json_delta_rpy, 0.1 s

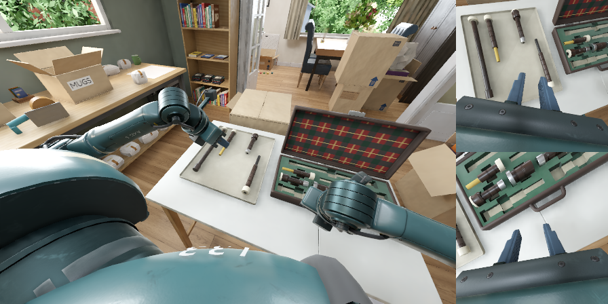R 405 -79 123, 46 -8 -89, -16 -99 0, 41. L 432 257 219, 58 -19 -79, -32 -95 0, 25. Base. Head 30 43. Camera 101 43 540, 63 37 -68, 50 -86 0

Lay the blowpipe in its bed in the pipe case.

{"base": {"forward": -0.9, "left": 5.0, "turn_left": 0.8}}
